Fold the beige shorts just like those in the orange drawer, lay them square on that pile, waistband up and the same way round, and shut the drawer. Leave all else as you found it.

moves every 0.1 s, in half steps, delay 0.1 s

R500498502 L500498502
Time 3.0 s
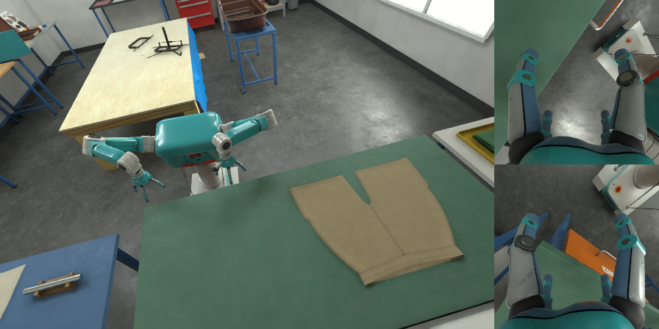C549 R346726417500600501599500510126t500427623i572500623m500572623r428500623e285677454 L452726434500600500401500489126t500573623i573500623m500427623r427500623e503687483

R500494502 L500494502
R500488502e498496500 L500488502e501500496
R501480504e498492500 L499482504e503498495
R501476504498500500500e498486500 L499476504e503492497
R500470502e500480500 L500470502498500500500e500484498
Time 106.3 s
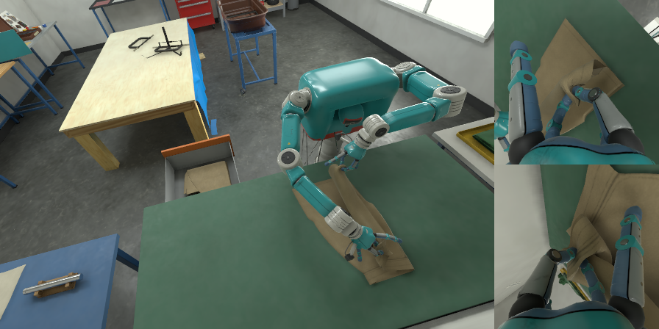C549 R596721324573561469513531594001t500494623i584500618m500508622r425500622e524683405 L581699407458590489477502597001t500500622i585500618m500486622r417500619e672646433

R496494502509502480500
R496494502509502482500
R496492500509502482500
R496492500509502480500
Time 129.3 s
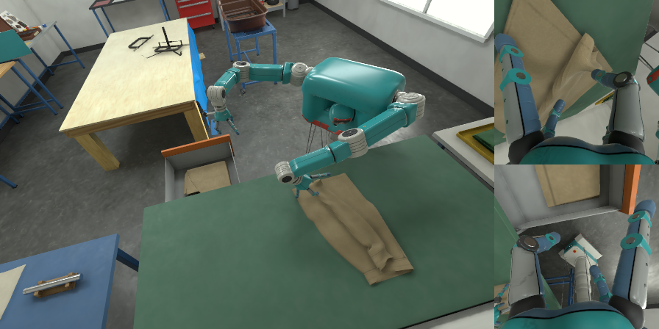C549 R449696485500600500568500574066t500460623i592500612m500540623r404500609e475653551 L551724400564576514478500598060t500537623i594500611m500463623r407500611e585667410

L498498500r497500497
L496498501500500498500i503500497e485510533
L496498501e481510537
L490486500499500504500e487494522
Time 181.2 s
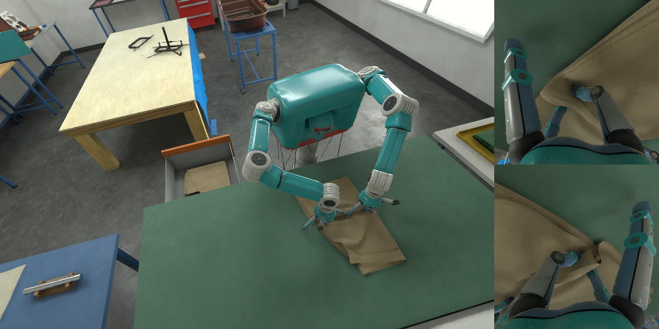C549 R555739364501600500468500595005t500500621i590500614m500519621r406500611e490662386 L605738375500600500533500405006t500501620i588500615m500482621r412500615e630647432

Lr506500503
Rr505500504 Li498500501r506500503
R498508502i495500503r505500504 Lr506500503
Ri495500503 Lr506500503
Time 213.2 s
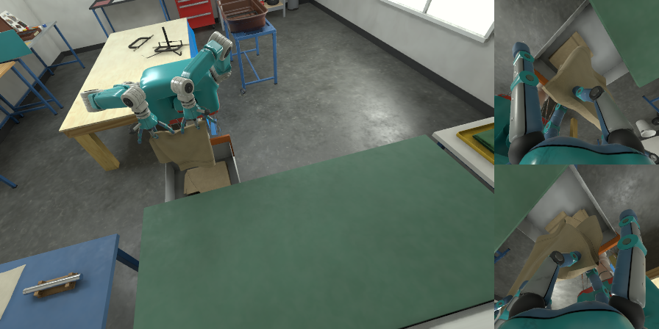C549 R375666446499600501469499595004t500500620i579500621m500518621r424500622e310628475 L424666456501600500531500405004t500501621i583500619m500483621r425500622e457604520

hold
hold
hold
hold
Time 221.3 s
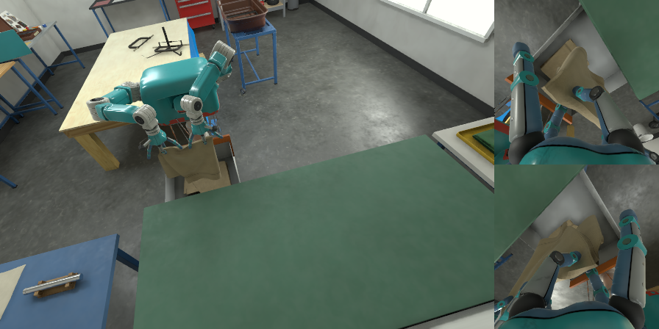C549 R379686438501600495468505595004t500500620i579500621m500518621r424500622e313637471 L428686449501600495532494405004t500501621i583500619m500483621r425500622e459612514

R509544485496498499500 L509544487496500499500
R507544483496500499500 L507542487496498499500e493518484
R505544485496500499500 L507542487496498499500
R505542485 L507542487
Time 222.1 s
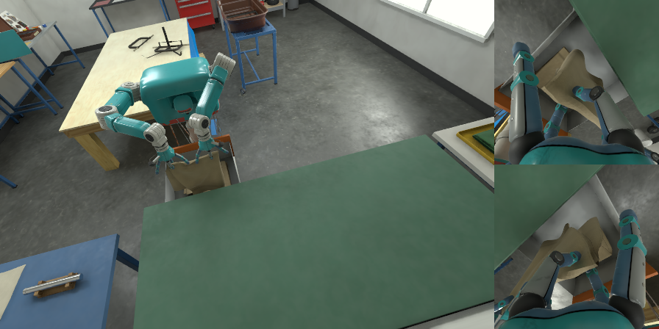C549 R383706431502599490467510594004t500500620i579500621m500518621r424500622e317648469 L432707442502600490533490406004t500501621i583500619m500483621r425500622e458622507

R507544485496500499500 L507542487496498499500
R507542485496498499500 L507542485e507540483
R505542485496498499500 L507544485496500499500e507542483
R505544487496500499500 L506544489
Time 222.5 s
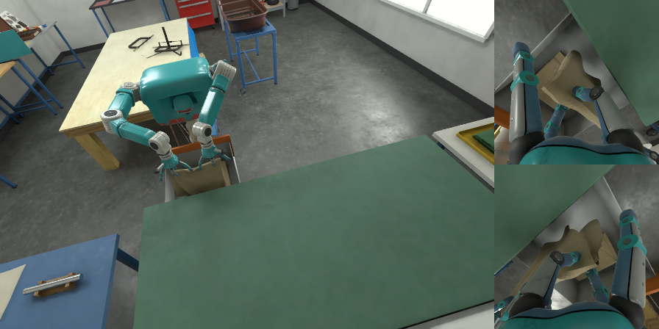C549 R384717427503599488466513593004t500500620i579500621m500518621r424500622e320654468 L433717439503599488533488407004t500501621i583500619m500483621r425500622e458629503

R504546493496500499500 L501544494496500499500
R500546498 L500544498
R500546500498500500500 L500546500
R500546502496500499500 L500546502498500500500
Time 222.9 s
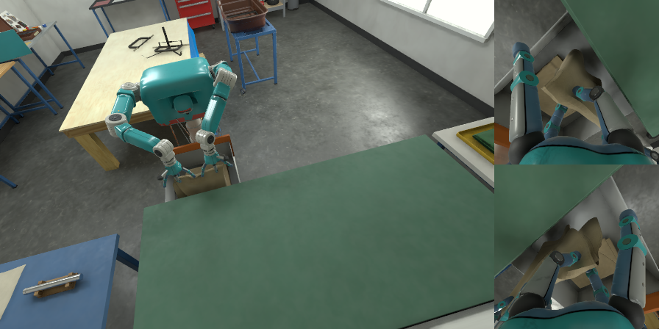C549 R385727425504599486466515593004t500500620i579500621m500518621r424500622e321660468 L434727437503599486533486407004t500501621i583500619m500483621r425500622e458636501

R497540514 L497542516
R492536529 L494536529498500500500e511512498
R491532535498500500500 L493532535e512508500
R493532537 L493532537498500502500e510506500
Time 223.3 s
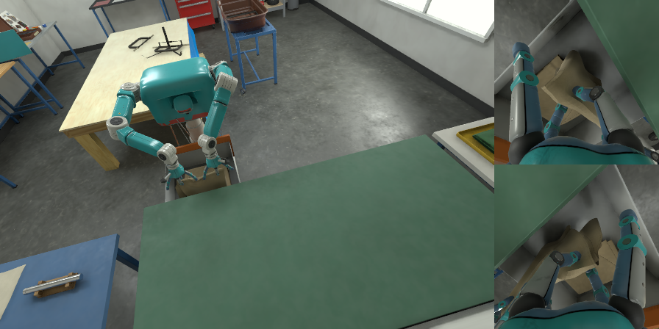C549 R384737428504599484466516593004t500500621i579500621m500518621r424500622e320664468 L433737440504599485533485407004t500501621i583500619m500483621r425500622e458640499

R493534537 L493532537498500500500e508508500
R491532535498500500500 L493530537e512510500
R491532537 L490532539498500500500e507514497
R492530539 L490530539e500508498
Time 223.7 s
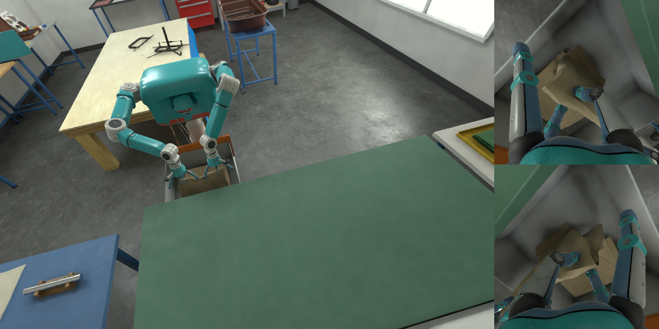C549 R383744436504598483466517593004t500500621i579500621m500518621r424500622e316667467 L431744448504599484533484407004t500501621i583500619m500483621r425500622e460642499

R492528541 L492530541e498508498
R492526541498500500500 L491526543e506510499
R489526543 L491524543498500500500e509516498
R489526543 L491524543e509518498
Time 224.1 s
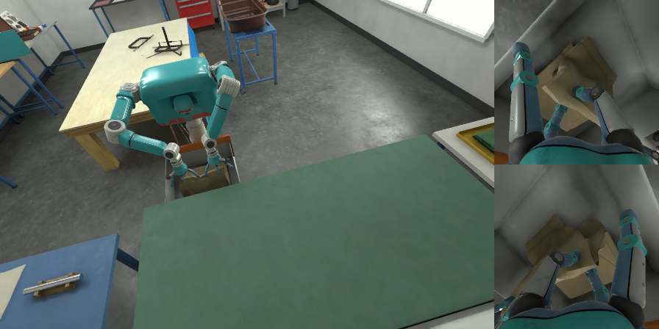C549 R381751444504598482466518592004t500500621i579500621m500518621r424500622e314669467 L429751456504598483533483407004t500501621i583500619m500483621r425500622e461644499

R492524541498500500500 L489524543e507520497
R492524539 L492524541e513524498
R495514526 L495514526
hold
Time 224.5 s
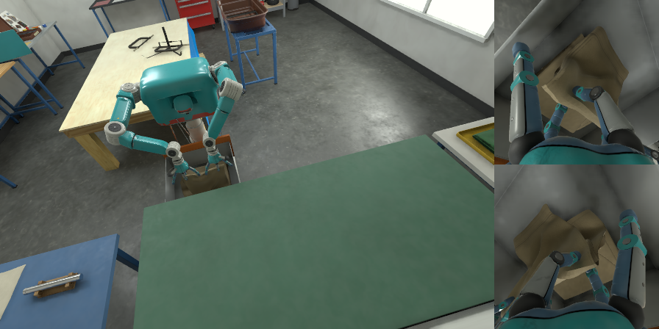C549 R379757452505598481466519592004t500500621i579500621m500518621r424500622e312672468 L428757465504598482533482407004t500501621i583500619m500483621r425500622e463648498

hold
hold
hold
hold
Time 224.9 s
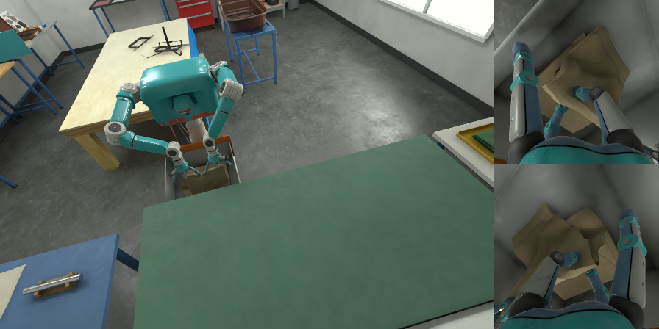C549 R379757453505598481467519592004t500500621i579500621m500518621r424500622e312672468 L427757465504598482533482407004t500501621i583500619m500483621r425500622e463649498

L500496500498500500500
R500498500
hold
hold
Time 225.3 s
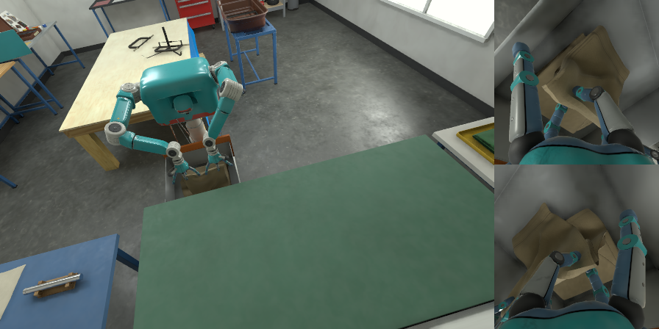C549 R379757452505598481466519592004t500500621i579500621m500518621r424500622e312672468 L427757465505598482533481408004t500501621i583500619m500483621r425500622e463649498

hold
hold
hold
hold
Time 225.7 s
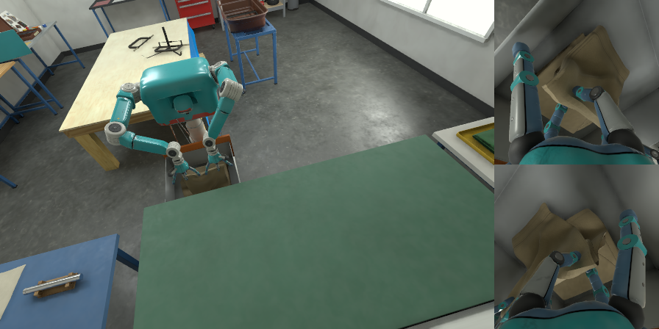C549 R379757452505598481466519592004t500500621i579500621m500518621r424500622e312672468 L427757465505598482533481408004t500501621i583500619m500483621r425500622e463648498

R497506514 L497506514
R495514527498500500500 L495516527
R493520533 L493520533e508518500
R493518533e498510502 L493518533e516528499
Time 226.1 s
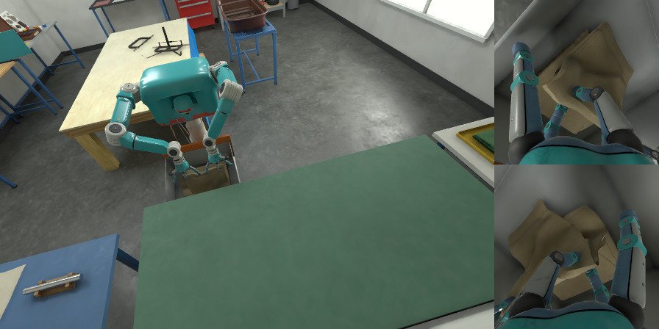C549 R378760456505598481466520592004t500500621i579500621m500518621r424500622e311673468 L427760468505598482533481407004t500501621i583500619m500483621r425500622e463649498

R494518531e502506502 L494518531498498502500e514528501
R494516531e504506503 L494516531
R491522535 L493520535
R494518531498500500500 L492518531
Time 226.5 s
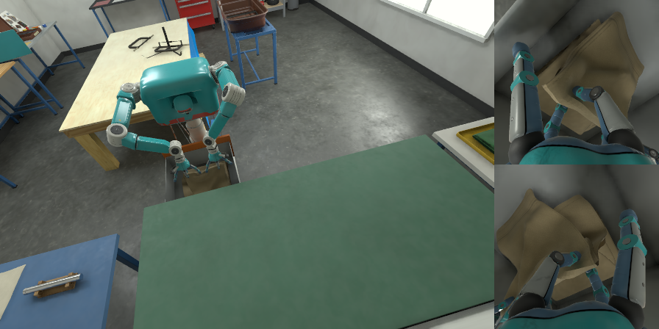C549 R377764463505598481466520592004t500500621i579500621m500518621r424500622e311676468 L425764475504598481534480408004t500501621i583500619m500483621r425500622e465655498

R494520531 L492518531
R493520533 L493518533498500500500
R492518531 L493518533
R494518531 L493518533
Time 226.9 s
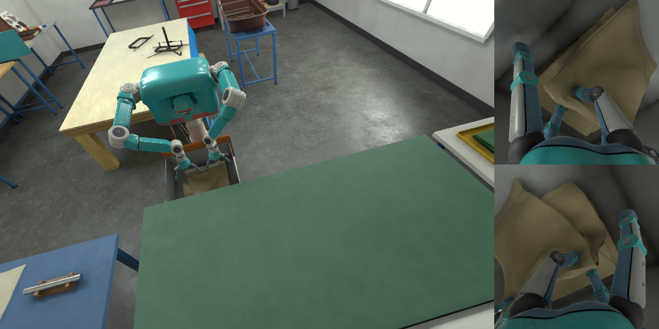C549 R375769469505598480467520592004t500500620i579500621m500518621r424500622e311679469 L424769481504598480534480408004t500501621i583500619m500483621r425500622e465659498

R493518533498500500500 L494518531e492522498
R491518533 L491518533
R491518533 L491518533498500500500
R494518531 L493518533
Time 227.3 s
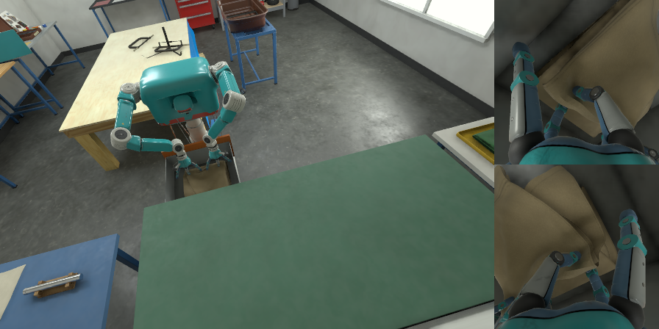C549 R373773476505598479467521592004t500500620i579500621m500518621r424500622e311683470 L422774488505598480534479408004t500501621i583500619m500483621r425500622e464664497

R493518533498500500500 L493518533
R491518533 L491516533
R491518533 L491518533498500500500e490526500
R494518529 L492516531
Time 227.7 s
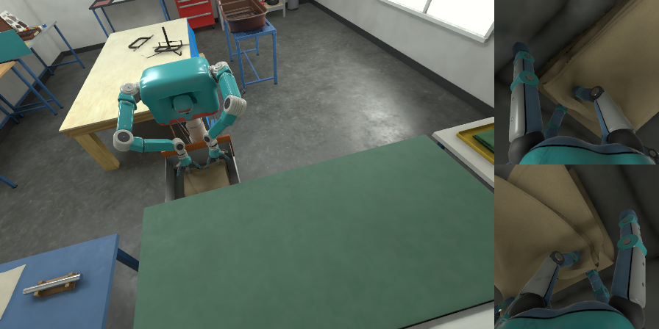C549 R372778482505597478467522592004t500500620i579500621m500518621r424500622e311688471 L420778494505598479534478408004t500501621i583500619m500483621r425500622e464671498

R496510520e504510503 L496510522
Re504502501
hold
hold
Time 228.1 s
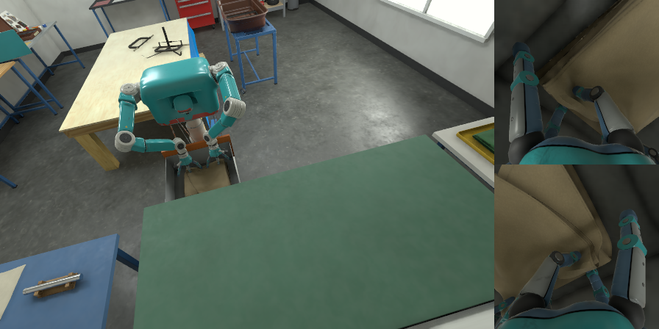C549 R371780485505597478467522592004t500500620i579500621m500518621r424500622e312691472 L420780497505597478534478409004t500501621i583500619m500483621r425500622e463674498

hold
R496502507 L498500508
R495504515 L497502516e509520506
R496506520 L496504520e515528509
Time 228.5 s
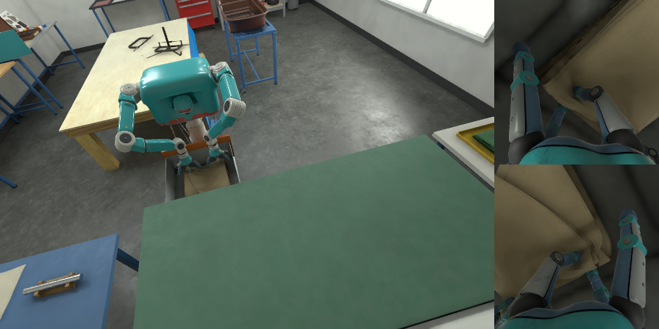C549 R371781486505598478467522592004t500500620i579500621m500518621r424500622e311691472 L419781498505597478534478408004t500501621i583500619m500483621r425500622e463674498

R496506518 L498504518e513526509
R496506518 L498504518500500498500e505520505
R497506516 L499504516e499518504
R498502510 L498502512e498508502
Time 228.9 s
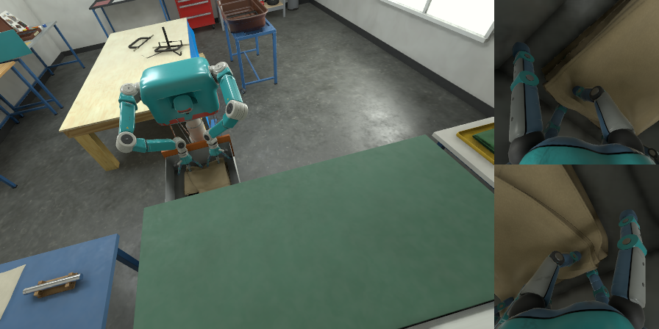C549 R370782490506597478467522592004t500500620i579500621m500518621r424500621e311693473 L419782502506597478533478408004t500501621i583500619m500483621r425500622e465679500

hold
R498498502
hold
Rt500511493
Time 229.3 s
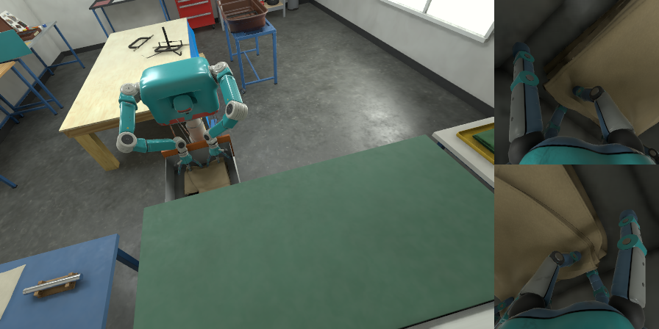C549 R370783490506597478467522592004t500500620i579500621m500518621r423500621e312694473 L419783502506597478533478408005t500501621i583500619m500483621r425500622e465680500

Rt500501498i504500497m500489495r496500498 Lt500499497i504500497m500510495r495500497
Rt500483502i512500492m500504500r487500493 L498496502t500517501i507500495m500496500r488500494
R498496502t500469503i513500492m500514502r485500491 Lt500525502i512500491m500485502r484500491
Rt500472502i511500492m500517502r485500489 L498494500t500529502m500482503r486500491
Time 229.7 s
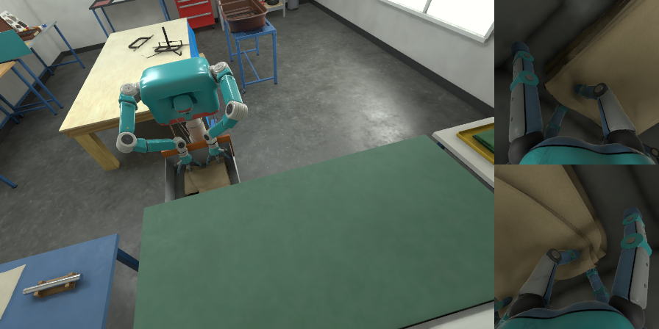C549 R370783491505598478467522592013t500492622i585500617m500518621r416500618e311694473 L418783503506597478533478408013t500509621i585500617m500482621r417500618e465680500

R498494500498498500500t500479501i509500493r490500492 L498494500t500521501r490500492
Rt500491499m500506500 Lt500510500i505500495m500494500
R498496502500500500500t500497500r497500497 L498496502m500499500r497500497
R500496502r498500498 Lr497500497
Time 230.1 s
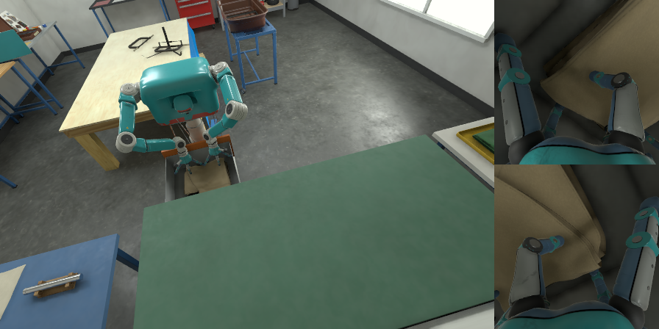C549 R369782490506597478466523591053t500466623i596500609m500533623r405500610e311694473 L418782502506597478533478408053t500534623i594500610m500467623r406500611e465680500

Li503500497r497500497
L500498500i503500497r498500498
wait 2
Lr498500498
Lr498500498
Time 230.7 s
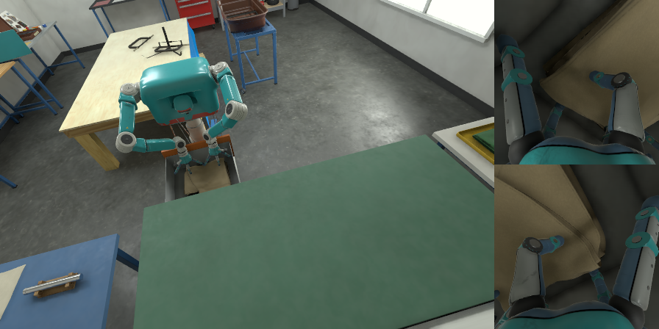C549 R369782490506597478466522591053t500467623i597500608m500533623r404500609e311694473 L418782502506597478533478408053t500534623i593500612m500467623r408500612e465680500

hold
Lr498500498
Lr498500498
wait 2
R497498505504500501500 L499496506504500501500r496500497
R496496509510500502500 L496496509509500504500
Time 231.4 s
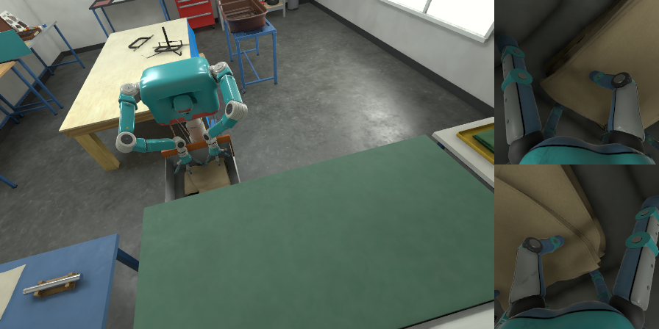C549 R369782491506597478466522591053t500467623i597500608m500533623r404500609e311694473 L418782503506598479533478408053t500534623i593500612m500467623r410500614e465680500

R496496511512500502500 L496496511511500504500
R496494509512500502500 L496494509511500504500r497500497
R495490507509500504500 L496490507510500502500r497500497
R495484505505502503500 L499484504506500501500r497500497
